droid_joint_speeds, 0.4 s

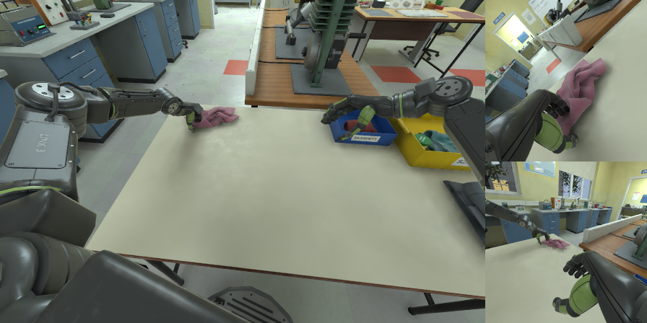R joints 76 26 -58 58 113 -70 -16, 588 -51 188, -33 49 -80, 65 73 18, 54, tips 15 12 124, 21 81 125, 4 82 125, -12 83 122, -28 84 109. L joints 96 53 -126 63 86 -23 30, 637 468 18, 11 2 -99, -98 -14 -11, 45, tips 15 -17 125, 21 -77 125, 4 -77 126, -12 -77 121, -27 -79 110. Torso joints 337. Base. Head 22 48. Camera 96 30 523, 62 25 -75, 37 -93 0

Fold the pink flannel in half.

[0.00, 0.01, 0.00, 0.01, 0.00, 0.00, 0.01, 0.43, 0.000, 0.000, 0.000, 0.000, 0.000, 0.000, 0.000, 0.000, 0.000, 0.000, 0.000, 0.000, 0.000, 0.000, 0.000, 0.06, 0.00, -0.06, 0.02, 0.00, 0.00, 0.03, 0.52, 0.000, 0.000, 0.000, 0.000, 0.000, 0.000, 0.000, 0.000, 0.000, 0.000, 0.000, 0.000, 0.000, 0.000, 0.000, -0.001, 0.000, 0.000, 0.000, 0.00, 0.00]
